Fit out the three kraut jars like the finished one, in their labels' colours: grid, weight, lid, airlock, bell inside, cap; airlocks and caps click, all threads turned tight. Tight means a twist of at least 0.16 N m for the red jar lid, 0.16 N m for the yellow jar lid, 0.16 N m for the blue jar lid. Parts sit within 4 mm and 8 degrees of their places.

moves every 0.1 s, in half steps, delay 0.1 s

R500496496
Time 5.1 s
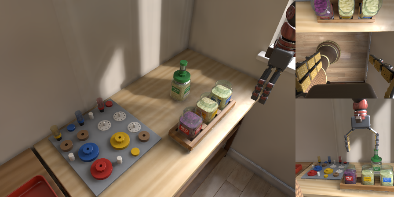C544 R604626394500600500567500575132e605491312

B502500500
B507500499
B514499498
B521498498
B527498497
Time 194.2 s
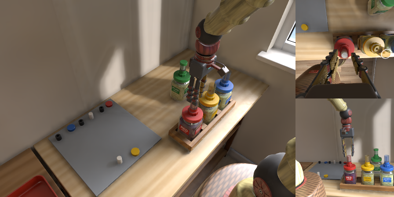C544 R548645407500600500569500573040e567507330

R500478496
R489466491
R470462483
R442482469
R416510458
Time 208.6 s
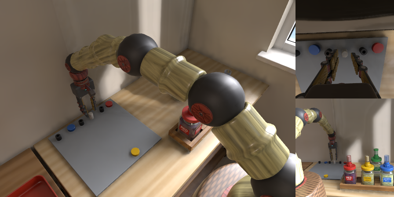C544 R426694431500600500569500572039e496575369

R504504500
R504496500
hold
hold
R503496499500500500477
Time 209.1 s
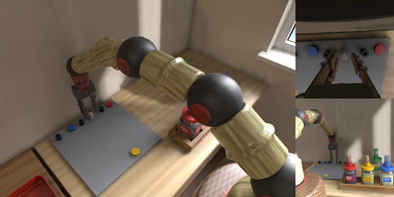C544 R426696431500600500569500572039e496575369

hold
hold
hold
hold
hold
hold
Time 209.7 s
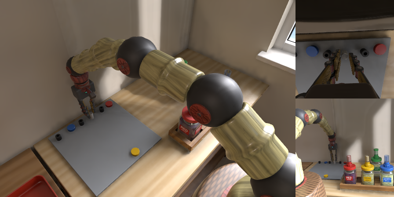C544 R426696431500600500569500572021e496575369

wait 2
R503496499500500500494
R503492499
R503482499
R514462502
R535442504
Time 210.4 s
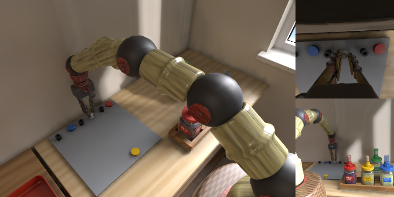C544 R426694431500600500569500573020e496575369

R564426508
R593422511
R611428515
R617434515
R619440518
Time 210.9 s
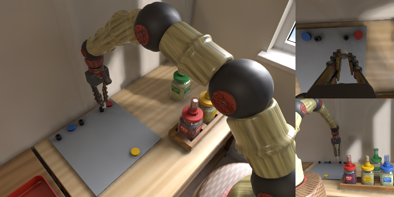C544 R451674435499600501569500573020e513549367

R619444516
R621446517
R624448516
R624450516
R624452516
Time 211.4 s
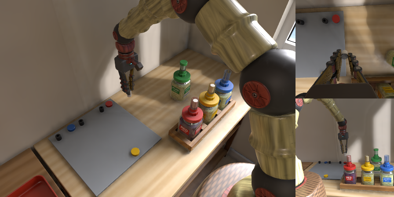C544 R480662439499600501569500573020e529535365

R626454516
R626454516
R626456516
R624456516
R624458516
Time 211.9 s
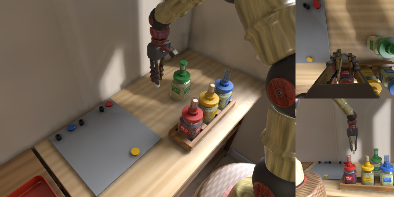C544 R517649444499600500569501573020e551522361

R626460516
R626462514
R626462514
R627462517
R627466517
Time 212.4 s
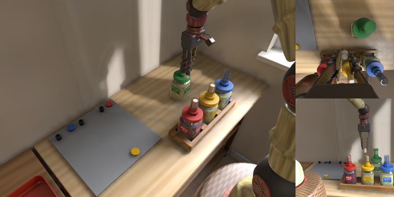C544 R547640448499600500569501573020e563518358

R628468515
R628472515
R625478514
R617486515
R593496511
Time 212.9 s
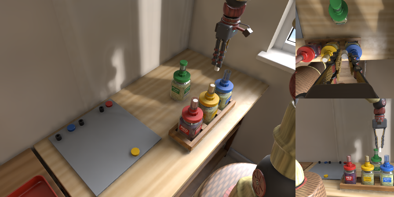C544 R581634453499600500569501572020e576517358

R560508506
R530510502
hold
R500500496
R500498496
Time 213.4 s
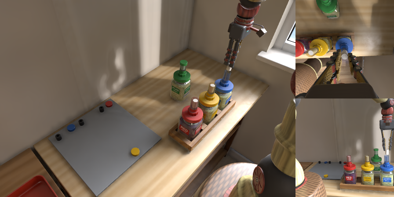C544 R592635455500600500569500573020e582518361

hold
hold
hold
R500496496
hold
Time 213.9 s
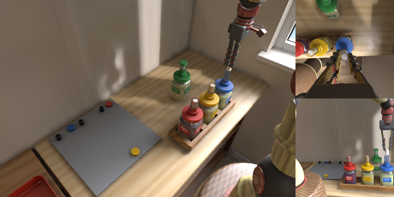C544 R593636455500600500569500572020e582518361

hold
R500496496
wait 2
R500500496
R500508496
R500526496
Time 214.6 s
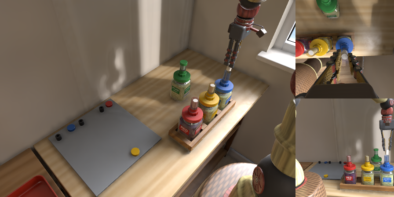C544 R593636454500600500569500572020e582519361

R501538498
R501536498
R501522498
R500508496
hold
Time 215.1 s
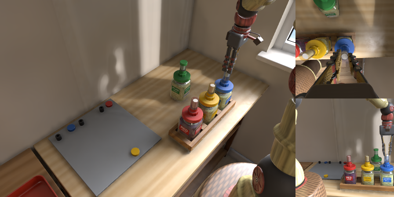C544 R593645455500600500569500572020e582521364

hold
hold
R501496498500500500536
hold
hold
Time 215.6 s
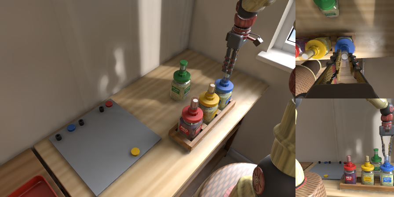C544 R593645454500600500569500573020e582521364

hold
hold
hold
hold
hold
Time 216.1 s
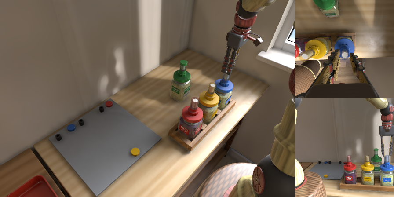C544 R593645454500600500569500572034e582521364

hold
hold
hold
R500488496
R497480497
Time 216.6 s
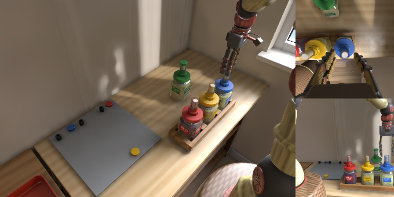C544 R593645454500600500569500572056e582521364

R482470497500504500500
R460468496500508500500
R427484497500510500500
R400508499500512500500
R385526499500514500500
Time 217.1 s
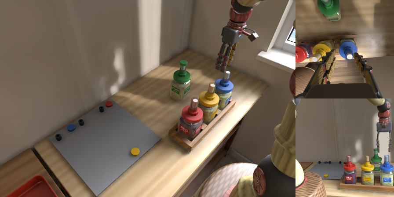C544 R581640454500600500573500568056e576520362

R382534498499516502500
R384540496501516503500
R386542497502516501500
R384544497502516501500
R384544497501516503500
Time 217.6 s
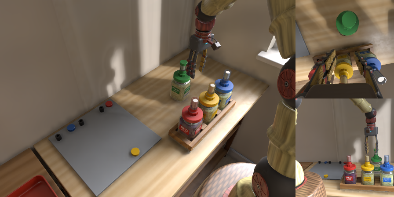C544 R552650455501600500582499558056e565524366

R384546497501516503500
R385546499501516503500
R385548499499516502500
R385546499501516503500
R384546497501516503500
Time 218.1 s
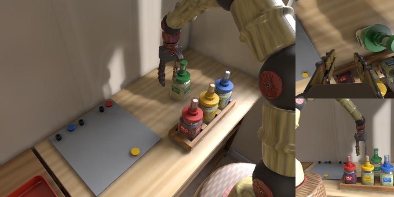C544 R517665455501600499590500543056e545536374

R384544497501516503500
R383544498502516501500
R383546498502516501500
R383544498501514503500
R383542498503514503500
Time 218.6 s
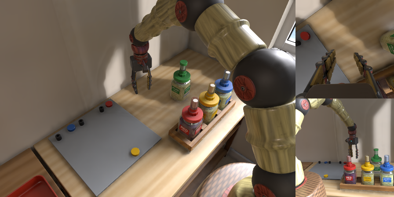C544 R488677455501600499595499530056e531548378

R383540498503516503500
R383538498501516503500
R390534499501514503500
R402528500501514503500
R431516499501510503500
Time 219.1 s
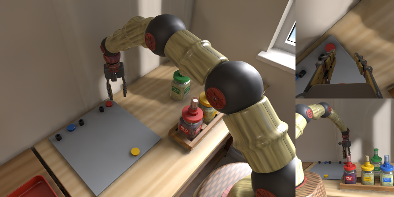C544 R454689455501600499599499515056e510572381

R459508500501506503500
R483500499
hold
hold
hold
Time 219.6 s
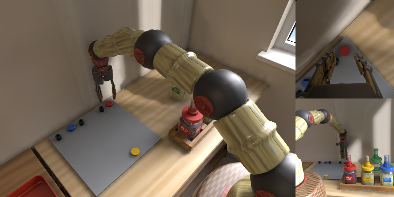C544 R445692454500600500599500511056e507576381

hold
hold
R504496500
R504496500
hold
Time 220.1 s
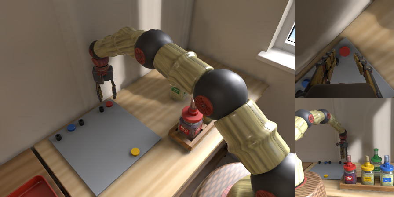C544 R446692455500600500599500511056e507576381

hold
R501522498
R501546498
R502552496
R501536498502500501500
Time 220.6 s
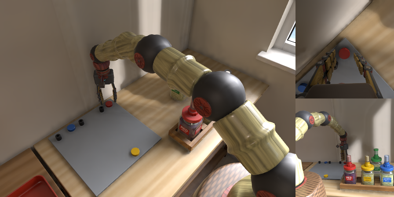C544 R445700455500600499599500511056e506582382

R503516497
hold
hold
hold
R503498499500500500470
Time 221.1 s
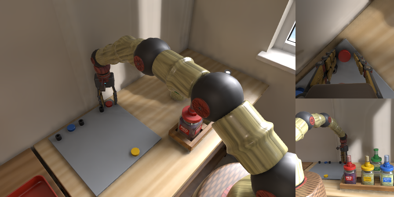C544 R446702455500600500599500511056e506583382

hold
hold
hold
R502496496
hold
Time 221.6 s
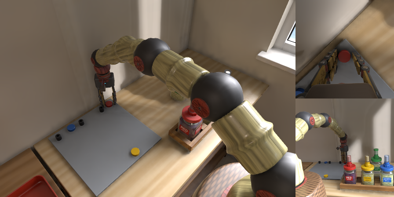C544 R446702455500600500599500511043e506583382

hold
hold
R503496499
R503488499
R503472497
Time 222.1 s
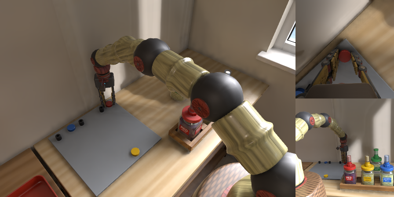C544 R446702455500600500599500511037e506583382

R512442492500494500500
R524416484500488500500
R541396476500484500500
R557390468498482499500
R570394462498482499500
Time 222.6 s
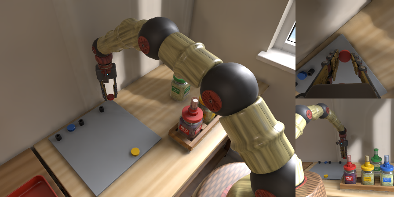C544 R454680450499600501598501522037e513560377

R580404460498482499500
R590414458499482497500
R596422454497482497500
R601430452497480497500
R605436451497480497500
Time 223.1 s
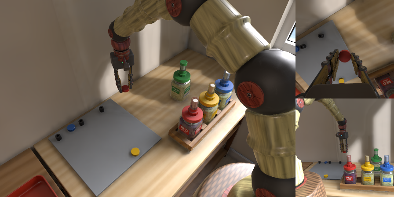C544 R478658439499600501592501539037e530533364

R608442450499482497500
R611448449498482499500
R613452448496482498500
R613458448497480497500
R613464448499480497500
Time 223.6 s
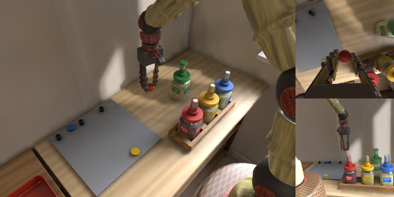C544 R504646427499600500585501553037e545518351

R614468446499482497500
R617472445499482497500
R616478447499480497500
R610488451499482497500
R599498457499484497500
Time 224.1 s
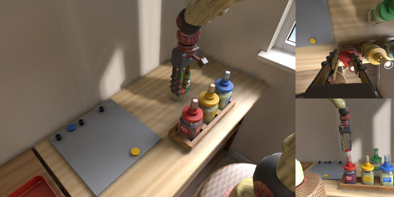C544 R538639412498600501573501568037e564507331

R570508469497488497500
R538514481
R516510494499498497500
R503502497501498498500
R502496496
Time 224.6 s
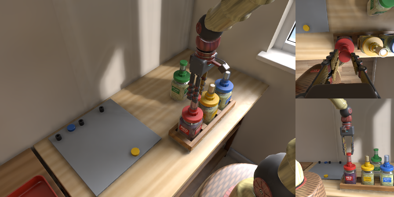C544 R548642408500600500569501572037e567506329

hold
hold
hold
hold
R499498497
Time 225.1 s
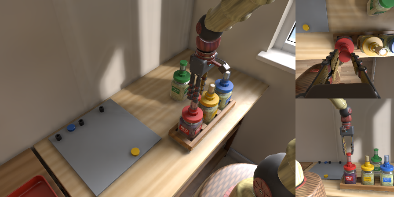C544 R548642407500600500569500573037e567506328

hold
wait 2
R502498496
R500502496
R499506497
R501508498
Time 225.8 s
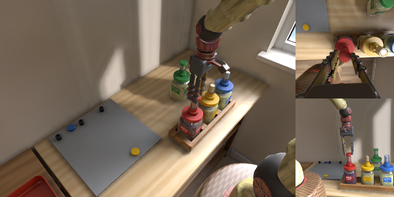C544 R548643407500600500569500572037e567506329

R501508498
R501508498
R501508498
R502508496
R502508496
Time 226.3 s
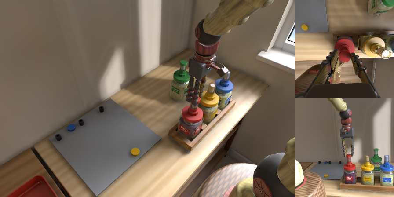C544 R548646407500600500569500573037e567507330

R502512496
R502514496
hold
R501510498
R501506498
